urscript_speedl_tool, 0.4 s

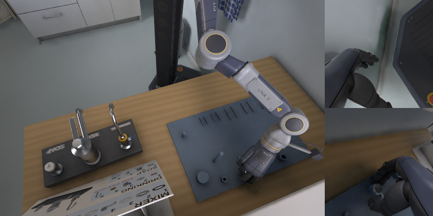R 299 675 134, -1 100 0, -64 0 -77, 36, tips 15 21 124, 24 72 125, 7 72 125, -10 41 66, -21 40 59. L 318 1070 1110, -44 87 21, -79 -49 38, 96, tips 15 12 123, 21 -106 124, 4 -106 125, -13 -107 122, -28 -104 102. Base. Camera 1505, 0 86 50, 100 0 0

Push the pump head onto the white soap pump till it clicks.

speedl(in_tool([0.000, 0.000, 0.000, 0.00, 0.00, 0.00]), a=5) # right
rq_move(189) # right
set_thumb([0.000, 0.015, 0.000]) # right
set_index([0.000, -0.015, 0.000]) # right
set_middle([0.000, -0.015, 0.000]) # right
set_ring([0.000, 0.000, 0.000]) # right
set_little([0.000, 0.000, 0.000]) # right
speedl(in_tool([0.000, 0.000, 0.000, 0.00, 0.00, 0.00]), a=5) # left
rq_move(0) # left
set_thumb([0.000, 0.000, 0.000]) # left
set_index([0.000, 0.000, 0.000]) # left
set_middle([0.000, 0.000, 0.000]) # left
set_ring([0.000, 0.000, 0.000]) # left
set_little([0.000, 0.000, 0.000]) # left
set_base([0.000, 0.000, 0.000])
